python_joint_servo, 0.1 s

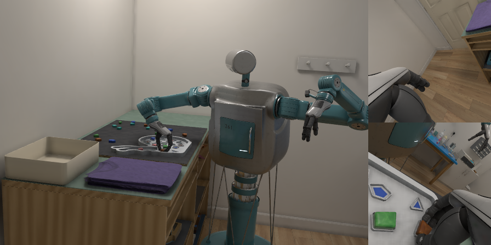R joints 63 66 -51 111 108 -77 -58, 421 -248 886, 0 0 -100, -11 99 0, 21, tips 15 28 124, 24 65 125, 6 65 125. L joints 115 104 -67 126 94 -87 23, 369 441 1080, 0 0 -100, -100 0 0, 96, tips 15 12 123, 21 -106 124, 4 -106 125. Torso joints 227. Base. Camera 1818 902 1406, -79 -58 -21, -60 80 5
right.servo_j([1.101, 1.145, -0.898, 1.940, 1.890, -1.348, -1.011])
right.gripper.move(0.021)
right.move_thumb(0.015, 0.028, 0.124)
right.move_index(0.024, 0.065, 0.125)
right.move_middle(0.006, 0.065, 0.125)
left.servo_j([2.012, 1.809, -1.176, 2.200, 1.647, -1.517, 0.408])
left.gripper.move(0.096)
left.move_thumb(0.015, 0.012, 0.123)
left.move_index(0.021, -0.106, 0.124)
left.move_middle(0.004, -0.106, 0.125)
torso.move(0.227)
base.move(0.000, 0.000, 0.000)

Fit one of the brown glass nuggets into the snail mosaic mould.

right.servo_j([1.097, 1.145, -0.900, 1.936, 1.889, -1.346, -1.017])
right.gripper.move(0.023)
right.move_index(0.024, 0.066, 0.125)
right.move_middle(0.006, 0.066, 0.125)
left.servo_j([2.012, 1.808, -1.176, 2.200, 1.646, -1.518, 0.409])
